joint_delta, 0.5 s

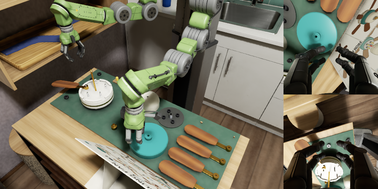R joints 4 3 84 27 119 149 -68, 555 -228 173, 0 0 -100, -100 -6 0, 31, tips 18 -23 147, 18 24 147, -18 23 146, -18 -24 147. L joints 19 18 50 47 117 152 -37, 570 364 129, 0 0 -100, 71 71 0, 28, tips 18 22 147, 18 -22 146, -18 -22 147, -18 22 147. Torso joints 733. Base. Camera 812 760 786, -41 -59 -69, -81 59 -3

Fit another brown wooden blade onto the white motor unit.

R500499495505503496503499t500500500i500500500m500500500r500500500 L634394534569500497925501t500500500i500500500m500500500r500500500 T503 B500500500
